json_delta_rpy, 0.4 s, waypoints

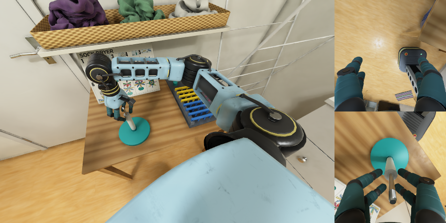R 456 -67 158, -3 1 -100, -47 88 2, 31, tips 18 -23 131, 19 23 131, -19 16 129, -19 -16 129. L 354 379 236, 0 0 -100, 0 -100 0, 112, tips 19 66 131, 19 -66 131, -19 -66 131, -19 66 131. Base. Head -38 54. Camera 111 -44 570, 46 -36 -81, -62 -79 0

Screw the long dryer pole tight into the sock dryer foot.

{"right": {"position": {"x": -17.0, "y": 12.2, "z": 0.6}, "rotation": {"roll": 0.1, "pitch": -0.4, "yaw": 57.4}, "grip": 0.28, "thumb": {"thumb_x": 0.0, "thumb_y": -0.5, "thumb_z": 0.0}, "index": {"index_x": 0.0, "index_y": 0.9, "index_z": -0.1}, "middle": {"middle_x": 0.0, "middle_y": 7.1, "middle_z": 1.8}, "ring": {"ring_x": 0.0, "ring_y": -6.6, "ring_z": 1.8}}, "left": {"position": {"x": 0.0, "y": 0.1, "z": 0.0}}, "base": {"forward": 0.0, "left": -0.2, "turn_left": 0.0}}
